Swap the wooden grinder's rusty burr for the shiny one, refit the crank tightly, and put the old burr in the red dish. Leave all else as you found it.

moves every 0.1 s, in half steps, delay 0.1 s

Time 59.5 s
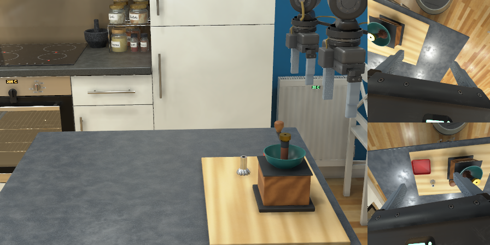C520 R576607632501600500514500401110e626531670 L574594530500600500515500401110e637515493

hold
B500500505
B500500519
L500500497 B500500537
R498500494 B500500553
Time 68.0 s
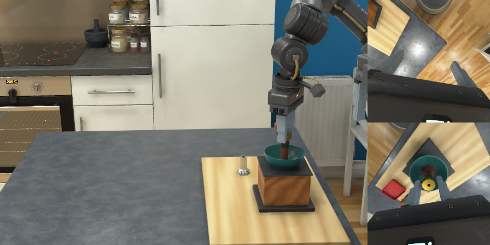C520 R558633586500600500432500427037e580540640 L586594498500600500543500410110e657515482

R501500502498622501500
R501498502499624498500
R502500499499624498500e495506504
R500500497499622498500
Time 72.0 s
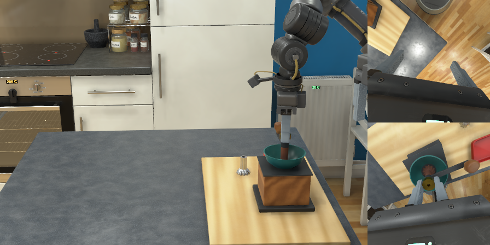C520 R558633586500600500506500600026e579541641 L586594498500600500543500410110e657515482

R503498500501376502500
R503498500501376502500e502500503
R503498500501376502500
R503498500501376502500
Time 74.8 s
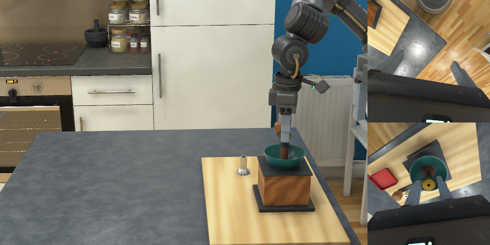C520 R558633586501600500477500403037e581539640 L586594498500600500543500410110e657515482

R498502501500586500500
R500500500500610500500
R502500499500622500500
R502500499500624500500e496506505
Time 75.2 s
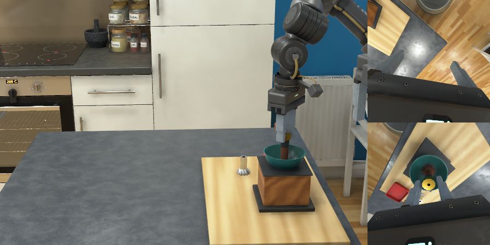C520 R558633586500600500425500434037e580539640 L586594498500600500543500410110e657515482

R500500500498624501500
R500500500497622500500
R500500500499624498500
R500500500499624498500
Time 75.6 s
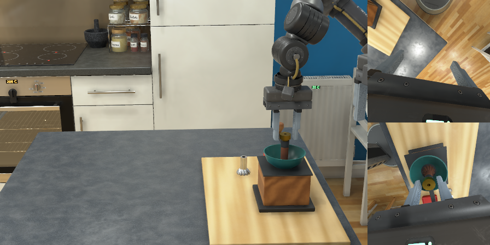C520 R558633586500600499400500506037e580540641 L586594498500600500543500410110e657515482

R500500500500624500500e497504502
R502498499500624500500
R500500500499624498500
R500500500499626498500e497504502
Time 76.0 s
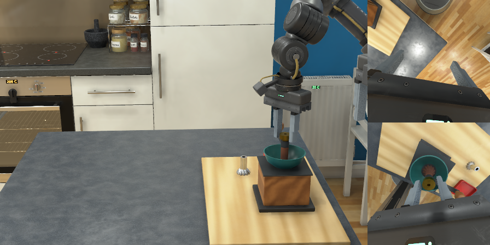C520 R558633586500600500451500587037e579541642 L586594498500600500543500410110e657515482

R500500500500624500500
R500500500500624500500
R502500499500624500500e498504501
R502498499499624498500
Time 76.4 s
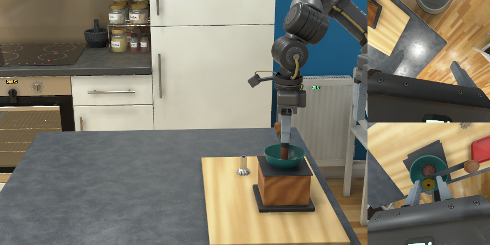C520 R558633586500600500538500593037e579541642 L586594498500600500543500410110e657515482

R501500502499624498500
R500500500500626500500
R500500500500626500500e496504501
R500498500499624498500
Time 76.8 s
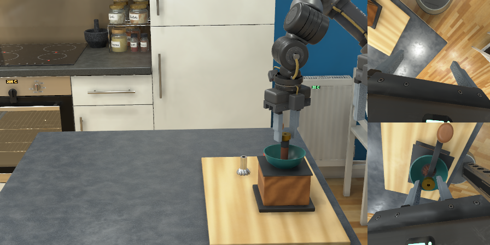C520 R558633586500600500592500540037e579541642 L586594498500600500543500410110e657515482

R500500500499624498500
R500500500499624498500
R502500499500620500500
R502500499500596500500e497504502
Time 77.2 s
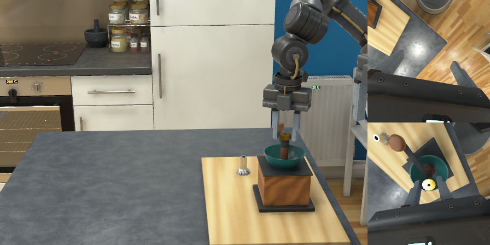C520 R558633586500600500583500444037e579542642 L586594498500600500543500410110e657515482

R502500499500568500463
R500500500499536498500
hold
R500500500500502500500
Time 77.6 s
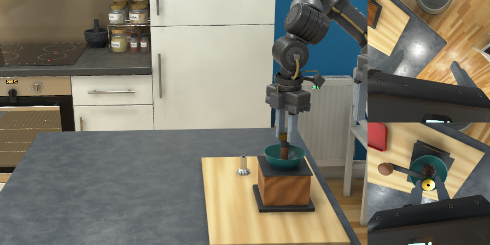C520 R558633586500600500553500415026e578543642 L586594498500600500543500410110e657515482

R500500500500494500500
R500500500500466500500
R500498500500432500500
R500498500501402502500
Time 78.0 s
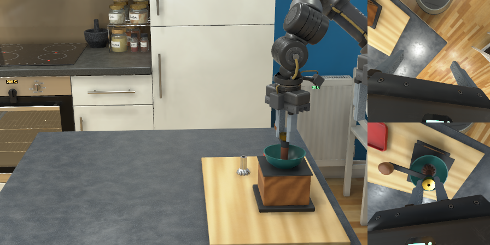C520 R558633586500600500560500420026e578542642 L586594498500600500543500410110e657515482

R500498500501384502500e500500500
R500498500501378502500
R502498499501378502500
R502498499500378503500
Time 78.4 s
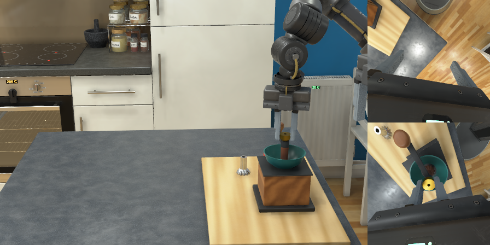C520 R558633586501600500599499485026e578542642 L586594498500600500543500410110e657515482

R502498499500378503500e501500502
R502498499500374503500
R502498499500374503500
R502498499500376503500
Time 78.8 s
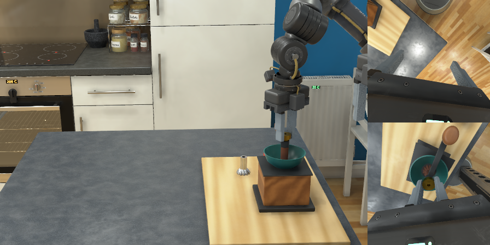C520 R558633586501600500566500575026e579541642 L586594498500600500543500410110e657515482

R502498499500378503500e500500503
R502498499500378503500
R502498499500378503500
R502498499501378502500
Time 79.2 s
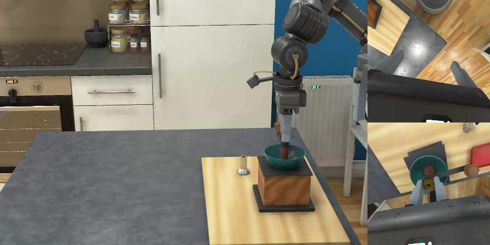C520 R558633586500600500495500600026e579541642 L586594498500600500543500410110e657515482

R503498500501378502500e501502502
R503498500501376502500
R503498500501376502500
R503498500501378502500
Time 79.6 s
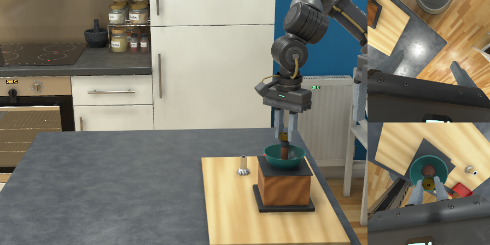C520 R558633586500600500419501559026e579541642 L586594498500600500543500410110e657515482

R501498502501376502500
R500498500501376502500e500498500
R500498500501376502500
R500498500500376503500
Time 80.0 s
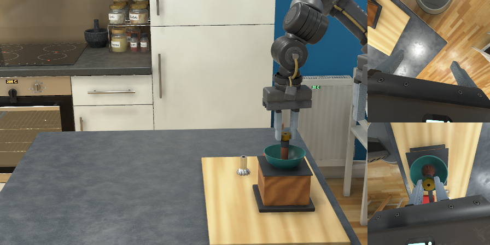C520 R558633586501600500407501464026e580540641 L586594497500600500543500410110e657515482

R500498500500380503500
R500498500500390503500
R500498500500408503500e501502502
R500498500501446502500
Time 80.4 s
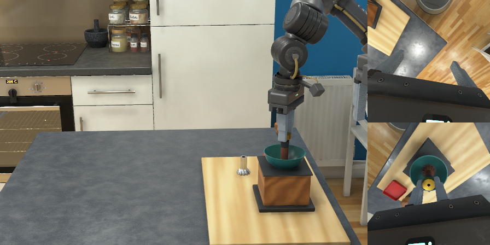C520 R558633586501600500462500408026e580539641 L586594498500600500543500410110e657515482

hold
hold
hold
R500498500498500501511
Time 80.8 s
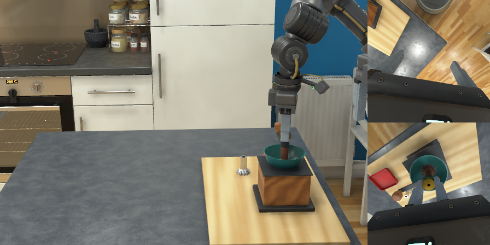C520 R558633586501600500477500403026e580539640 L586594498500600500543500410110e657515482

hold
hold
hold
R502500499500524500500
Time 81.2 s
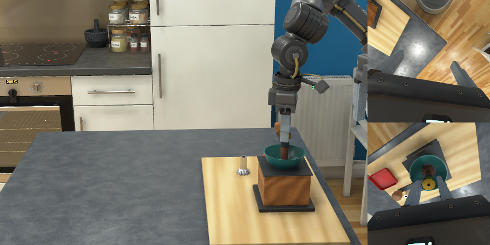C520 R558633586500600499477499403037e580539641 L586594498500600500543500410110e657515482

R502500499500566500500
R500500500500600500500
R500500500499618498500
R500500500499622498500e495506504
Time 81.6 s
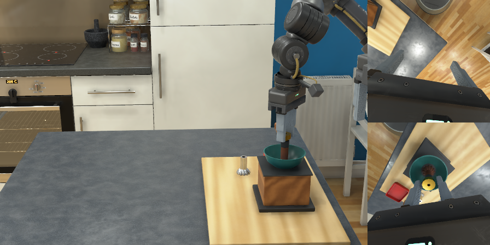C520 R558633586500600500432500427037e580539641 L586594498500600500543500410110e657515482

R501500502499622498500
R500500500500624500500
R500500500500624500500e497504502
R502500499500624500500
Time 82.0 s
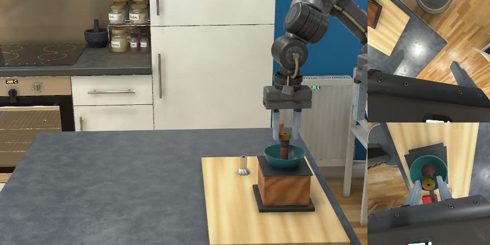C520 R558633586500600500400500507037e580540641 L586594498500600500543500410110e657515482

R502500499499624498500
R500500500499624498500
R500500500499624498500e498506504
R500500500500624500500
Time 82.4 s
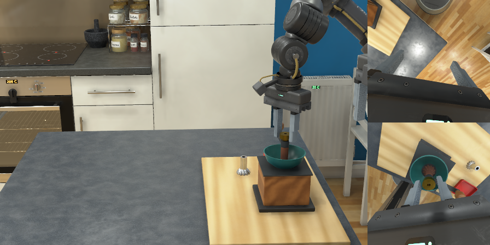C520 R558633586500600500442501582037e579540641 L586594498500600500543500410110e657515482

R500500500500624500500
R500498500500624500500e497504502
R502498499500622500500
R500500500500624500500
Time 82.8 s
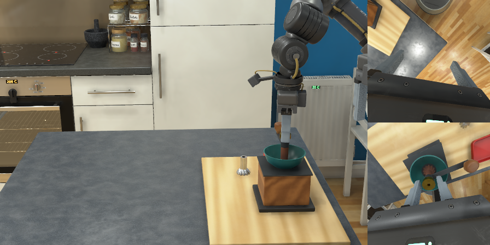C520 R558633586500600500538500592037e579541642 L586594498500600500543500410110e657515482

R500500500499624498500
R500500500499624498500
R500500500500624500500e497506502
R500500500500624500500
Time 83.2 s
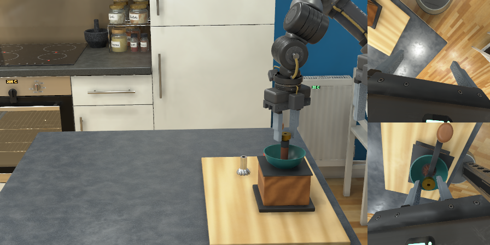C520 R558633586500600500592500539037e579541642 L586594498500600500543500410110e657515482

R502500499499622498500
R500500500499622498500
R500500500500624500500e495504504
R502500499500608500500
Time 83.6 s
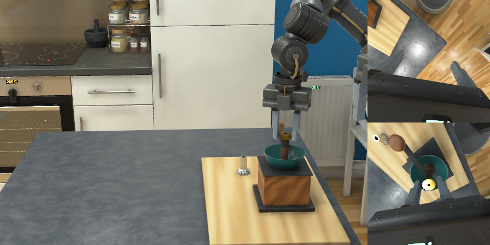C520 R558633586500600500583500444037e578542642 L586594498500600500543500410110e657515482

R502500499500584500500
R500500500500552500463
hold
R501498502500506500500
